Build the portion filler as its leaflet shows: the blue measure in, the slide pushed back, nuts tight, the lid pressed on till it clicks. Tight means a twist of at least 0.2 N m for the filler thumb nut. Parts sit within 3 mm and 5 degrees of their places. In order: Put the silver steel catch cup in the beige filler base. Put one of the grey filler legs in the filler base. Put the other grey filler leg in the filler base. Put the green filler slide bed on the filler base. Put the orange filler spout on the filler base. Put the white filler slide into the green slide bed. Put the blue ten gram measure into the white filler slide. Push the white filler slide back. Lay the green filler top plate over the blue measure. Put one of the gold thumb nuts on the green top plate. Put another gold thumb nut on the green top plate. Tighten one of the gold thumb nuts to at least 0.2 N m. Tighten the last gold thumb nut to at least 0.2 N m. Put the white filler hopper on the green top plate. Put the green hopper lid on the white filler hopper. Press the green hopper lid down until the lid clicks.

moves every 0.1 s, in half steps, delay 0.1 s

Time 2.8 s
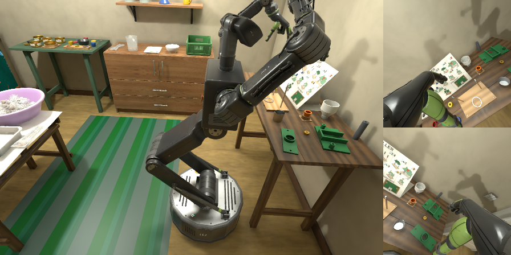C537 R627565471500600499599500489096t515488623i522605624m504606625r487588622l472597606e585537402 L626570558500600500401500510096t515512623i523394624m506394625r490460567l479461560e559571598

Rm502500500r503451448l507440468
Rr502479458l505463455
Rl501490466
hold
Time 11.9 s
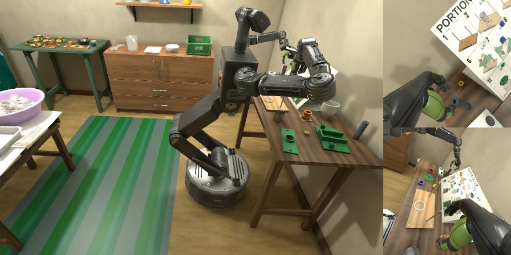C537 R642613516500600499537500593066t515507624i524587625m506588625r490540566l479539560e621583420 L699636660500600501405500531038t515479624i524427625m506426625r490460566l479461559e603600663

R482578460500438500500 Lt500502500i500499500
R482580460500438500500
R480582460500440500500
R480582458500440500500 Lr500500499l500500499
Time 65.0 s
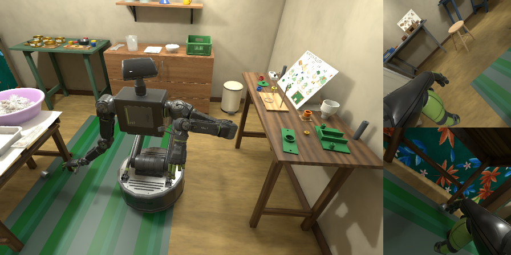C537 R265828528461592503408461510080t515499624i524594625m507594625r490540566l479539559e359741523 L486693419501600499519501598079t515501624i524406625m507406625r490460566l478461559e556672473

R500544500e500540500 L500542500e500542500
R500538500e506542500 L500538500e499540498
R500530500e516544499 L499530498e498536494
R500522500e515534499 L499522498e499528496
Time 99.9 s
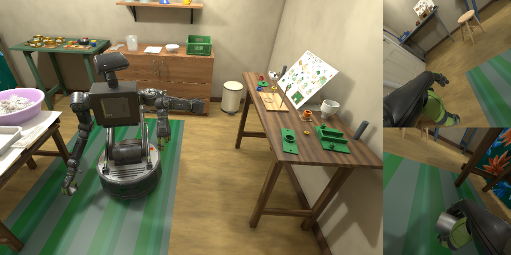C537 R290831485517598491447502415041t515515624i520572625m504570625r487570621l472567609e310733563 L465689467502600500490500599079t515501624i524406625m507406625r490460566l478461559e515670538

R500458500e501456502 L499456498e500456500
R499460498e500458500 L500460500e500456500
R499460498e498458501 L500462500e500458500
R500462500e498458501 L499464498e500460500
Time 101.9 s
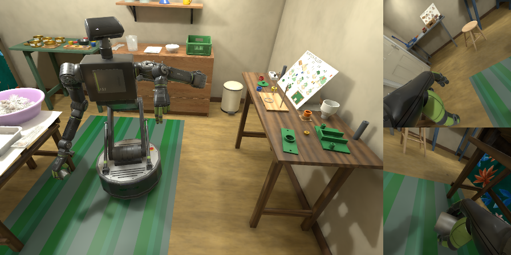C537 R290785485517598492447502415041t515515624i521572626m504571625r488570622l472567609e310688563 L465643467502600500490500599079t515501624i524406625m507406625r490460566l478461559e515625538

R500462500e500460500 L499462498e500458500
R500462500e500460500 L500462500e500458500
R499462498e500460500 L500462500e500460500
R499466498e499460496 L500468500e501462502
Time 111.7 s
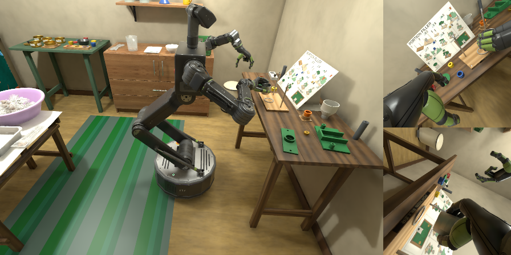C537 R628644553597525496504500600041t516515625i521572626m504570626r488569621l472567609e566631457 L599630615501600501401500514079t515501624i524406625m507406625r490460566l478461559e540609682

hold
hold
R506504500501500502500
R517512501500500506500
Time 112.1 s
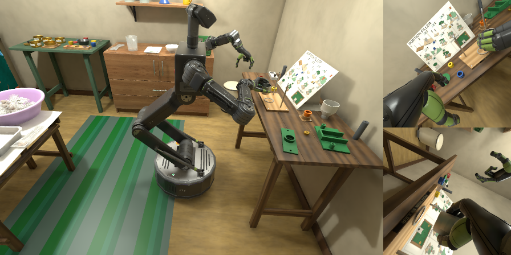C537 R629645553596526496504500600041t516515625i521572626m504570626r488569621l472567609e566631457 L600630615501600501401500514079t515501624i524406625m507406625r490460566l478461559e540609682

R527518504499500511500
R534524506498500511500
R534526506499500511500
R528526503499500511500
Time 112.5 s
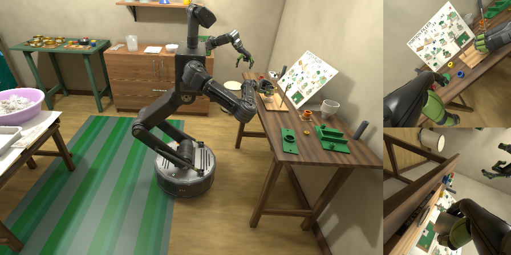C537 R637651554594535495504502600041t516515625i521572626m504570626r488569621l472567609e568630460 L600630615501600501401500514079t515501624i524406625m507406625r490460566l478461559e540609682

R515526501
R506524500501500502500
R499516498501500502500
R497506499t500512498i500491498r499500500
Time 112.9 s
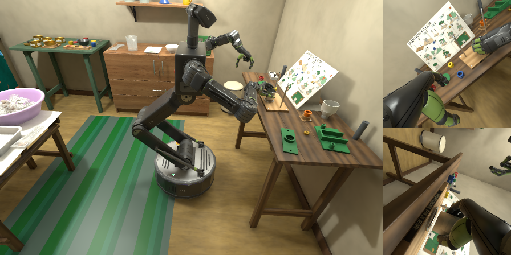C537 R639655555593537495504502600041t516515625i521572626m504570626r488569621l472567609e568631461 L600630615501600501401500514079t515501624i524406625m507406625r490460566l478461559e540609682

hold
hold
hold
hold
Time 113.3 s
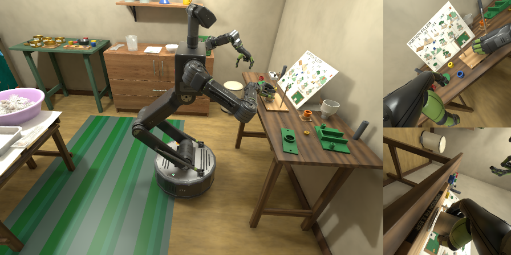C537 R639655555593537495504502600040t515516624i521572626m504570626r487569621l472567609e568631461 L600630615501600501401500514079t515501624i524406625m507406625r490460566l478461559e540609682

R497498499
Rt500512499i500491499m500495499r501499500l500498500
Rt500507499i500496500m500496499l500496500
Ri500496500m500496500
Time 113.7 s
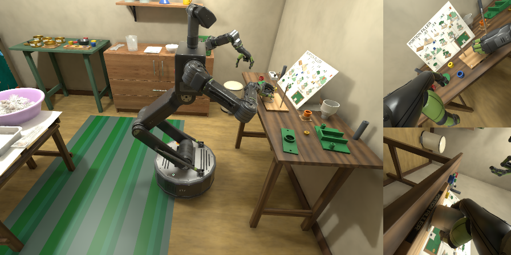C537 R639655555593537495504502600023t515527623i521564625m504565624r488569621l472565609e568631461 L600630615501600501401500514079t515501624i524406625m507406625r490460566l478461559e540609682

Rt501506499i500494499m500497500r500499500l500497500
Rm500497500l500497500
Ri500494499
R497498499t501506499r500499500
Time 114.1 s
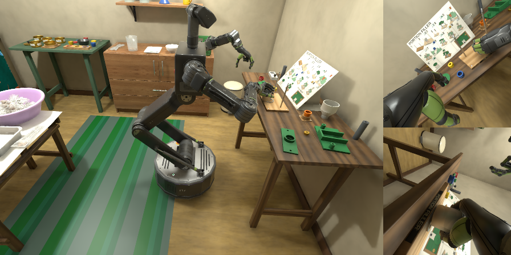C537 R639655555593537495504502600020t516527623i521563625m504561624r488568621l472561609e568631461 L600630615501600501401500514079t515501624i524406625m507406625r490460566l478461559e540609682

Rm500499500
hold
hold
R501494497501500502500
R508490497499500504500
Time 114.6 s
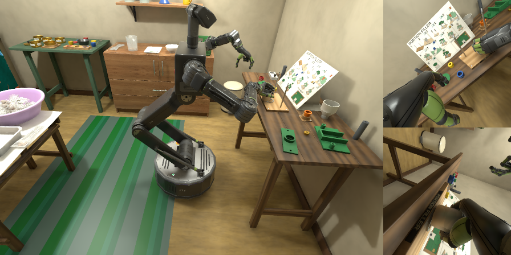C537 R639654555592538495504502600020t516527623i521564625m504560624r488567621l472561609e569630461 L600630615501600501401500514079t515501624i524406625m507406625r490460566l478461559e540609682

R516494497498500507500
R520498496499500511500
R520500496501500510500
R516500497500500506500
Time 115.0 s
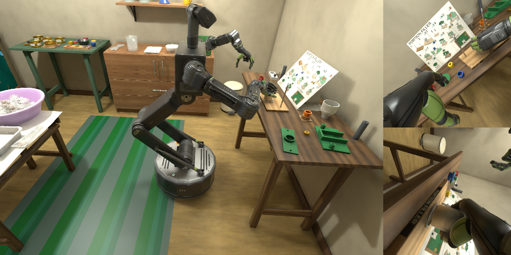C537 R643654554590544495504502600020t516527623i521564625m504560624r488567621l472561609e571625462 L600630615501600501401500514079t515501624i524406625m507406625r490460566l478461559e540609682

R508500497
R499498498501500502500
hold
R497500499
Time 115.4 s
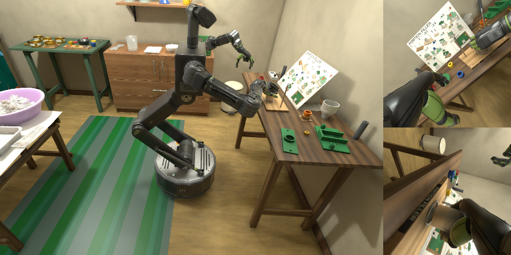C537 R645654554589545495504502600020t516527623i521564625m504560624r488567621l472561609e572624462 L600630615501600501401500514079t515501624i524406625m507406625r490460566l478461559e540609682

R497500499
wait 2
R497502499506500498500
R498504501511500494500
R499506498
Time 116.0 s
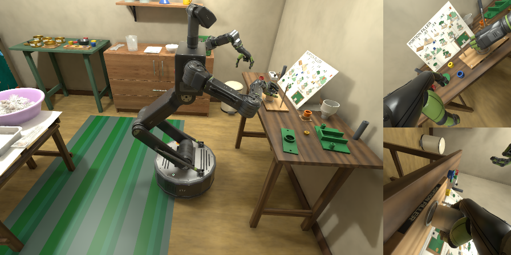C537 R645654554589545497504500600020t516527623i521564625m504560624r488567621l472561609e570627462 L600630615501600501401500514079t515501624i524406625m507406625r490460566l478461559e540609682

R499506498
R497506499
R496508499
R497508499
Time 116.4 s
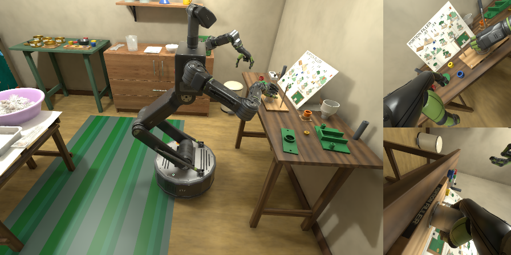C537 R645656554590543497504498600020t516527623i521564625m504560624r488567621l472561609e570629462 L600630615501600501401500514079t515501624i524406625m507406625r490460566l478461559e540609682

R497506499
R497504499t502506499i499493498r500499500
hold
hold
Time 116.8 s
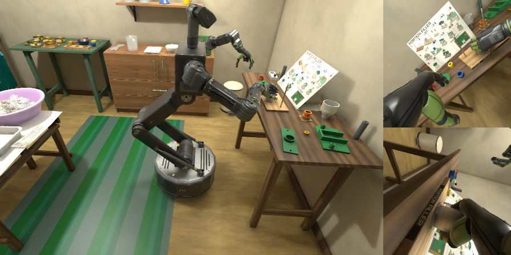C537 R645657554590543497504498600020t516527623i521562624m504560624r488566621l472561609e569629462 L600630615501600501401500514079t515501624i524406625m507406625r490460566l478461559e540609682

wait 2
R497502499
R497504499t502505499i500496499
Rt501502500i500499500
Rt500499500i500501500m500501500r500501500l500501500
R497502499t500497500i500503500m500504500r500504500l500504500
Rt500495500i500505500m500506500r500506500l500506500
Rt500482501i500520501m500517501r500513501l500523500
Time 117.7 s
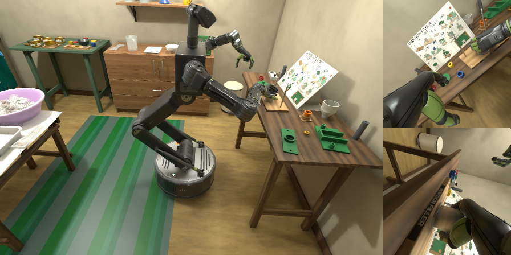C537 R645658554590544497504498600027t515523623i521566624m504564624r488570621l472564609e569630462 L600630615501600501401500514079t515501624i524406625m507406625r490460566l478461559e540609682

Rt500482501i500520501m500521501r500514501l499522500
Rt500489500m500517500r500513500l500515500
Rt500497500m500509500l502504500
Rl501503499
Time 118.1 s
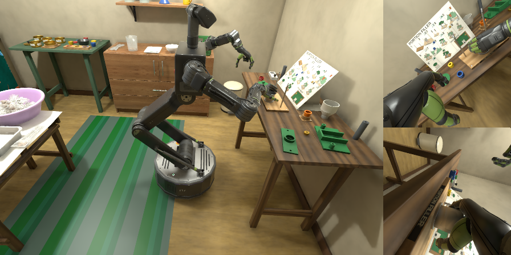C537 R645657554590543497504498600063t515507624i521586625m504585625r488586622l472586610e569630462 L600630615501600501401500514079t515501624i524406625m507406625r490460566l478461559e540609682

hold
hold
Rl500501500
hold
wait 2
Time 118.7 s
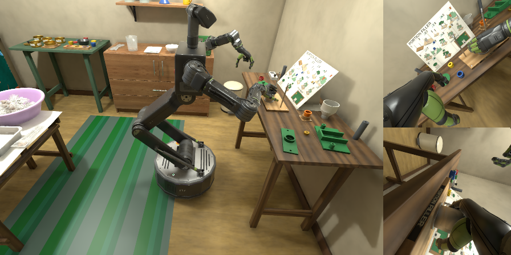C537 R645657554590543497504498600064t515507624i521586625m504586625r488587622l472589609e569630462 L600630615501600501401500514079t515501624i524406625m507406625r490460566l478461559e540609682

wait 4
R497496499
R497478499
R497456499
R497436499e516448497
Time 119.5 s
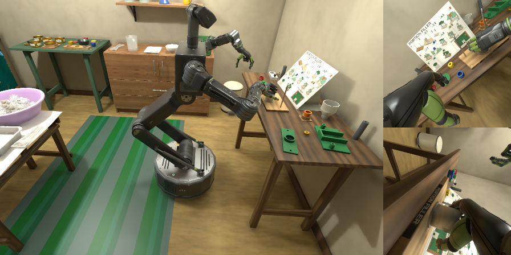C537 R645651554590543497504498600064t515507624i521586625m504586625r488587622l472589609e570626462 L600630615501600501401500514079t515501624i524406625m507406625r490460566l478461559e540609682

R496426499501500502500
R492442494502504506500
R485468488501510510500
R475484475501522523500
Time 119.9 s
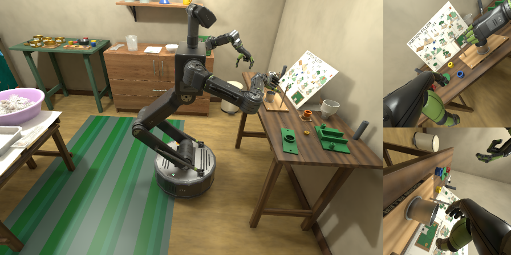C537 R644641553588547494508497600064t515507624i521586625m504586625r488587622l472589609e572617460 L600630615501600501401500514079t515501624i524406625m507406625r490460566l478461559e540609682

R463488466503532535500t500506500i500494500m500494500r500494500l500494500
R454490458508538542500t500502500i500499500m500499500
R451494453511542545500t500507500i500497500m500498500r500494500l500495500
R451496449515544545500i500495500m500495500r500495500l500495500
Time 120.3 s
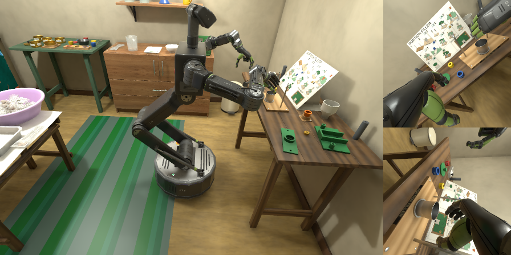C537 R634640543567571477535497594057t515511624i521583625m504584625r488581622l472582609e572612459 L600630615501600501401500514079t515501624i524406625m507406625r490460566l478461559e540609682

R451496447519546544500i500495500m500495500r500495500l500495500
R451498447522546541500t500504500i500495500m500495500r500496500l500496500e489492479
R452500446526544540500t500504500i500495500m500495500
R452500444530544538500t499500500i500499500m500499500
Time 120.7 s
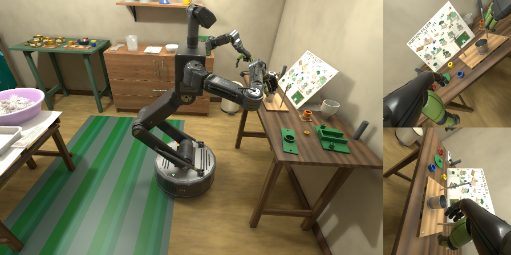C537 R622640532533591475565498576044t515517624i521576625m504577625r488576622l472577609e569610453 L600630615500600501401500514079t515501624i524406625m507406625r490460566l478461559e540610682

R450504445531544536500t500505500i500497500m500498500
R452508446532542532500t500499500i500499500
R458512451532538525500t500504500i500497500m500498500
R469514464525528517500t499500500i501500500
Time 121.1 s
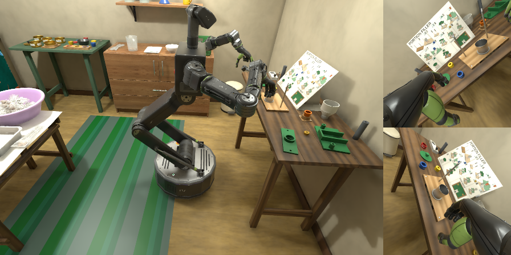C537 R611642522505600493586499552041t515519624i521574625m504575625r488575622l472577609e559613443 L600630615501600501401500514079t515501624i524406625m507406625r490460566l478461559e540610682

R480516479514516510500t500501500
R489512491506508504500i500501500
hold
hold
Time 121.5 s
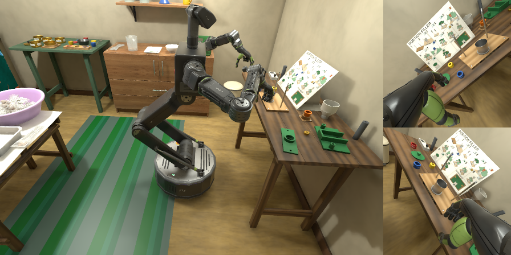C537 R608645519501600500589499545039t515520624i521574625m504574625r488575622l472577609e555615439 L600630615501600501401500514079t515501624i524406625m507406625r490460566l478461559e540610682

hold
Rt500499500i500502500
Rt500492501i501509502m500505501r500494498l500498500
Rt500483502i501518502m500516502r500480487l503484496
Rt500475500i502526499m501521502r502466464l506466480
Rt501480498i502518498m502523499r502473456l506467463
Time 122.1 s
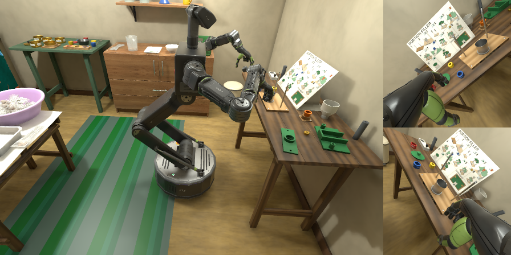C537 R608645519501600500589499545065t515507626i522589628m504585627r488559613l475565607e556615440 L600630615501600501401500514079t515501624i524406625m507406625r490460566l478461559e540610682

Rt500485497i501511497m502516498r502488465l502482461
Ri501505499m501510498l500497475
Rl501500490
Rr500501495l501500494
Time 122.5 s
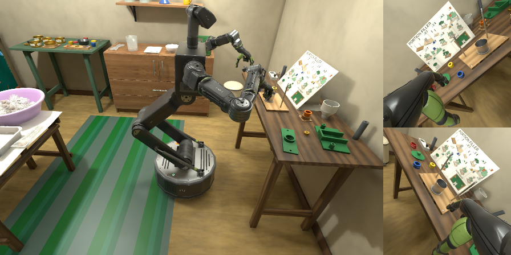C537 R608645519501600500589499545096t515488623i524604625m506606626r490539570l478539564e556615440 L600630615501600501401500514079t515501624i524406625m507406625r490460566l478461559e540610682

B503499500
Rl500500498 B510497500
B521494500
R503502497501500502500 B532491500
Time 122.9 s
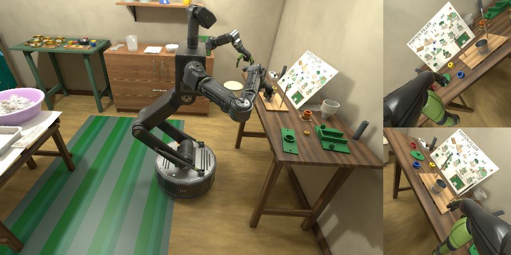C537 R610644519501600500589499545096t515488623i524606624m506606625r490540566l479539560e560615438 L602630614501600501401501514079t515501624i524406625m507406625r490460566l478461559e545610680

B542488500
B549486500
R497500499 B555484500
B557483501
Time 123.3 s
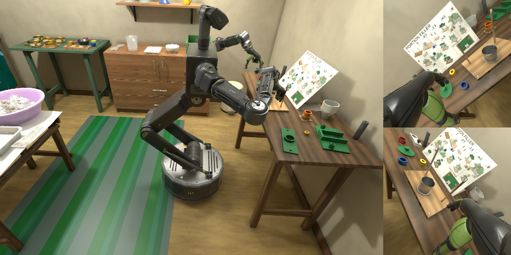C537 R630645512500600500589500545096t515488623i524606624m506606625r490540566l479539560e581615431 L621630608501600501401500514079t515501624i524406625m507406625r490460566l478461559e566610673

B557483501
B556484500
B554485500
B547487500
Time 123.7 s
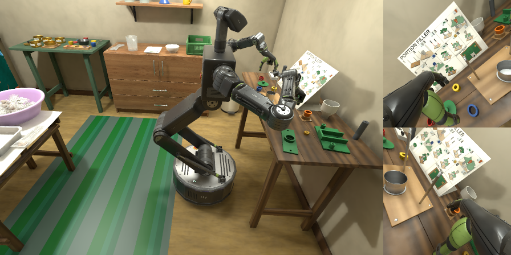C537 R654645504500600500589500545096t515488623i524606624m506606625r490540566l479539560e605615424 L646630599500600501401500514079t515501624i524406625m507406625r490460566l478461559e590610665

B539489500
B529491500
B518494500
hold
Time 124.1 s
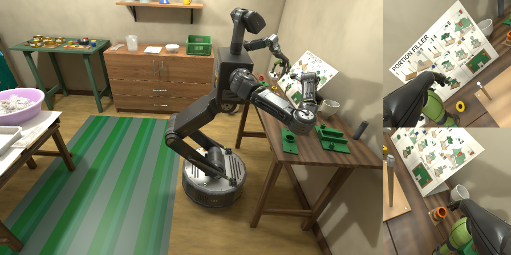C537 R670645498500600500589500545096t515488623i524606624m506606625r490540566l479539560e618615419 L661630594500600501401500514079t515501624i524406625m507406625r490460566l478461559e603610660

hold
hold
hold
hold
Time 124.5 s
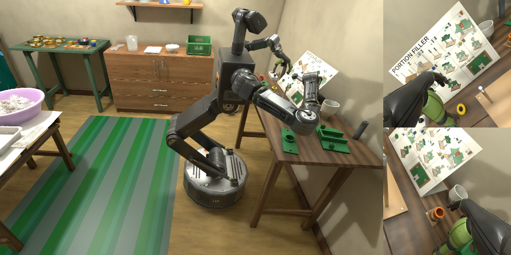C537 R669644498501600500589500545096t515488623i524606624m506606625r490540566l479539560e618615419 L661630594501600501401501513079t515501624i524406625m507406625r490460566l478461559e603610660

hold
hold
hold
hold
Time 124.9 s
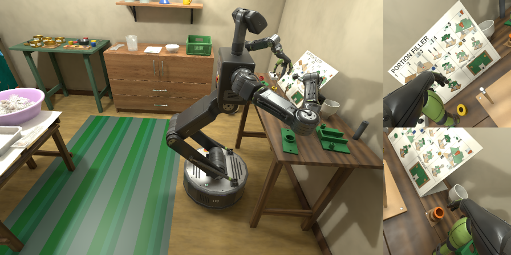C537 R670645498500600500589500545096t515488623i524606624m506606625r490540566l479539560e618615419 L662630594500600501401500514079t515501624i524406625m507406625r490460566l478461559e604610660

hold
hold
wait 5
R508496493500508500500t500512502i500490502m500493500 L507496515t500492500i500507500m500507500
R522492484500516500500t500517502i500484502m500488500 L516494535500502500500t500487500i500512500m500512500
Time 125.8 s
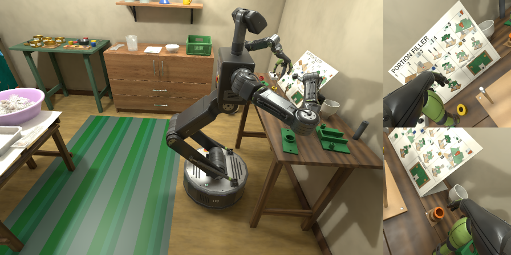C537 R670645498500600500590500544096t515488623i524605624m506606625r490540566l479539560e619615419 L662630594501600501401500514079t515500624i524407625m507406625r490460566l478461559e603610660

R539486472500526500500i500486501m500489500 L529492560500506500500t500487500i500511500m500512500
R557480462500538500500t500510500i500490500m500488500 L539488580500508500500t500488500i500512500m500512500
R571476453500550500500t500509500i500491500m500488500 L548488592500508500500t500499500i500501500m500501500
R581474445500556500500t500511500i500490500m500488500 L549488595499508498500t501494500i499503500m500503500r500500499l501500499
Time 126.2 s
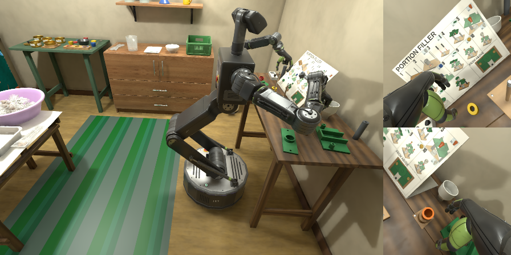C537 R681642491500600500598500522067t515506625i524587626m506590626r490540566l479539560e621614421 L670629608500600501402499518048t515485624i524422626m507422625r490460566l478461559e595608663

R586474442499558498500t500510500i500490500m500488500 L550486597499508498500t500497500i500504500m500504500r500500501l501500500
R586474442499560498500t500508500i500496500m500495500 L550486597499508498500i500505500
R586474442498560501500t500502500i500495500m500495500e534474537 L549490595500508500500t500497500m500502500r500500501
R586474442498560501500t500498500i500498500m500499500 L550492597502508499500t501490499i499505499m500504499r500500497l500500498
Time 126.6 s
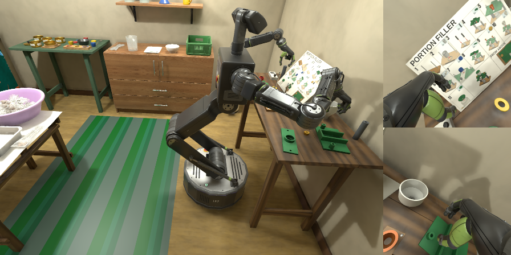C537 R699636478500600500598501478045t515518625i524577626m506578626r490540566l479539560e629609428 L682627630500600501403500524042t515482624i524425626m507425625r490460566l479461559e595608663

R586478442499558498500t500503499i499495499m500496499r500500499l500500499 L550496597501508497500t500498500i500502500m500502500r500500499l500501500
R584484442499558498500t500500499i500499499m500499499r499500500 L549504595499508498500t500502500i500499500m500500501
R575492447499552498500t500507499i500497499m500497499r500500499 L544518587500508500500r500500501l500500501
R561500456497544497500t500501500i500501500m500499500r500500501 L538534574502506499500m500499500
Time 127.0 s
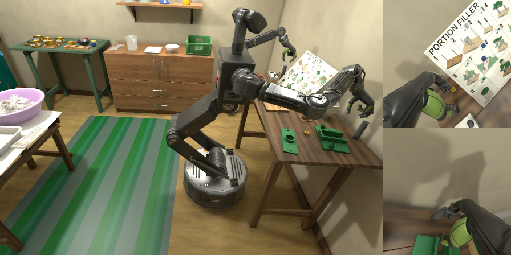C537 R720632465499600501576501435040t515519624i524573625m506575625r490540566l479539559e637605441 L694629653499600500405499530039t515480624i524426625m507426626r490460565l479461559e604610660

R540514470497530497500l500500501 L522538545
R520520483499514498500m500500501 L508534518
R506514492499506498500 L499520503
Rt500499500 L497504497502500499500
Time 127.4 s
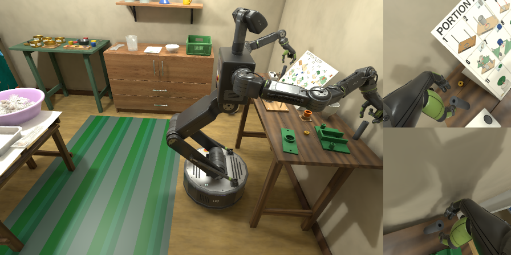C537 R725636460500600500566500425039t515520624i523574625m506574625r490540567l478539560e640604447 L698636660500600501405499532040t515480624i524426625m507426625r490460566l479461559e606612659

Rr500500499
hold
hold
hold
hold
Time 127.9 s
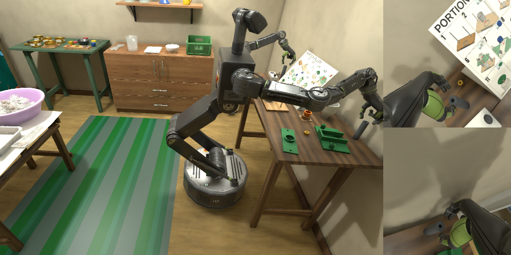C537 R726636461501600500566499425040t515519624i523574625m506574625r490540566l478539560e640604447 L698636660500600501405499532040t515480624i524426625m507426625r490460566l479461559e606612659

L495494497
L492492496
hold
hold
hold
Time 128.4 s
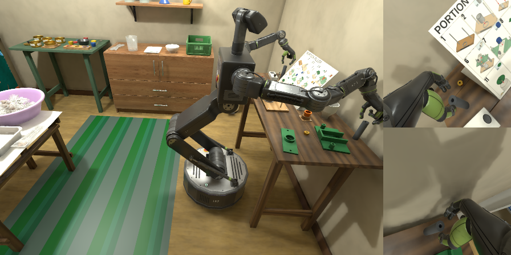C537 R726636461501600500566499425040t515519624i523574625m506574625r490540566l478539560e640604447 L697636660500600501405499532040t515480624i524426625m507426625r490460566l479461559e605612659

R500514500501498502500
R503528503
R501538504500498500500t501505499i500498500m500497499l501500499
R498538501t500505500i500496500m500495500l501500500
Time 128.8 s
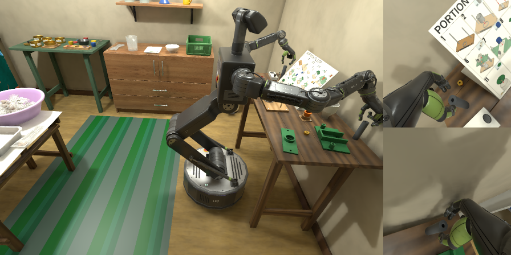C537 R726642461500600500567500426036t515522624i523573625m506572625r490540566l479539560e640607448 L697636660500600501405499532040t515480624i524426625m507426625r490460566l479461559e605612659

R499526496i500496500m500495500
R497510497t500503500i500496500m500496500
R497500499t500503500i500496500m500495500
Rt500503500i500496500m500495500
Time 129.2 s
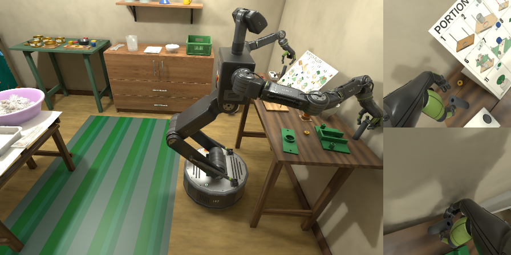C537 R726645461500600500567500426027t515525624i523568625m506567625r490540566l479539560e640609448 L697636660500600501405499532040t515480624i524426625m507426625r490460566l479461559e605612659

Rt500503500i500496500m500495500
Rt500503500i500496500m500495500
Rt500499500i500496500m500498500
Rt500501500i500501500
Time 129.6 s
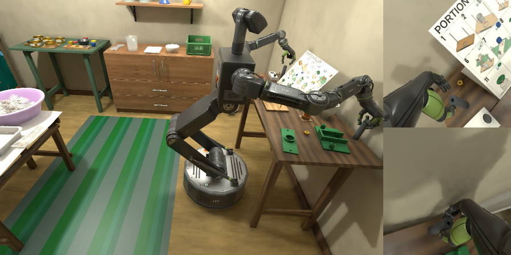C537 R726645461500600500567500426022t515526624i524564625m506563626r490540566l479539560e640609448 L697636660500600501405499532040t515480624i524426625m507426625r490460566l479461559e605612659

Rt501508498i500499499m500497498r500500499l500500499
Rt501515497i499496499m500495498r500500497l500500497
Rt501516496i499493498m500493497
Rr500500497l501500497
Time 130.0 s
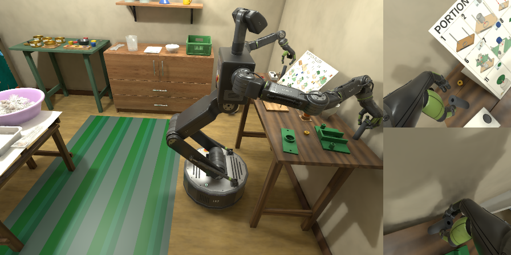C537 R726645461500600500567500426020t516529624i523565625m506562625r490540563l479539557e640609448 L697636660500600501405499532040t515480624i524426625m507426625r490460566l479461559e605612659

Ri499491498m500492497r500500497
Rl501501498
Rt500514496r500500497l500500498
Rl500500498
R497496497r500501497l500500498
hold
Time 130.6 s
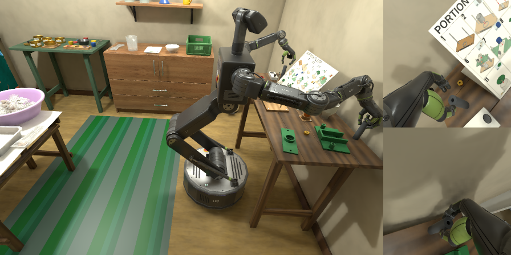C537 R726645461500600500567500426019t515529624i524564625m507562625r490540559l479540553e640609448 L697636660500600501405499532040t515480624i524426625m507426625r490460566l479461559e605612659

Rt501515496l500501498
hold
R497496499r499501499l500501499
R497492499
